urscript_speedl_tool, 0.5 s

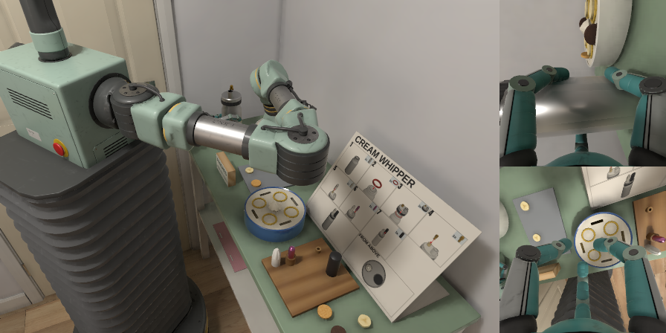R 108 580 803, 24 96 11, -39 20 -90, 36, tips 0 -26 147, 22 13 146, -23 13 147. L -49 725 1191, 87 10 48, 17 86 -49, 78, tips 0 42 145, 30 -12 144, -55 -36 146. Base. Camera 813, 1 62 78, 100 -1 0

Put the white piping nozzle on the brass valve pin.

speedl(in_tool([0.057, 0.224, 0.057, -0.27, -0.15, -0.03]), a=5) # right
rq_move(191) # right
set_thumb([0.000, 0.000, 0.000]) # right
set_index([0.000, 0.000, 0.000]) # right
set_middle([0.000, 0.000, 0.000]) # right
speedl(in_tool([0.000, 0.000, 0.000, 0.00, 0.00, 0.00]), a=5) # left
rq_move(142) # left
set_thumb([0.000, 0.000, 0.000]) # left
set_index([0.000, 0.000, 0.000]) # left
set_middle([0.000, 0.000, 0.000]) # left
set_base([0.000, 0.000, 0.000])
